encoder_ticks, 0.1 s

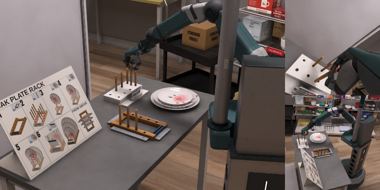R joints -54 39 86 13 0, 454 564 153, 5 7 -100, 59 80 9, 0, tips 18 34 106, 19 54 108, 6 44 70. Torso joints 599. Base. Camera -1357 308 939, 89 10 -45, 11 -99 0
1435,2493,3022,2196,2047,0,18,34,106,19,54,108,6,44,70,599,0,0,2048

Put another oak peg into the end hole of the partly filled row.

1397,2408,3149,2160,2049,0,18,37,104,20,48,105,6,44,67,599,0,0,2048
